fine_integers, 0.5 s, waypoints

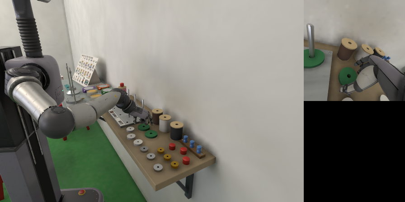R 506 -51 29, 7 34 -94, 98 -21 0, 46, tips 13 0 105, 12 79 105, 5 37 62, -9 34 55. Base. Camera 491 -835 462, 7 92 -38, 100 -7 -1
50601,-5118,2915,-22540,-18163,-4004,4572,1254,-46,10456,1224,7918,10531,536,3654,6240,-860,3420,5522,0,0,0

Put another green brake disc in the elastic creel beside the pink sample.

50596,-5121,1425,-22542,-18170,-4000,4632,1254,-146,10456,1228,7937,10529,538,3655,6251,-859,3432,5465,-2,-31,0
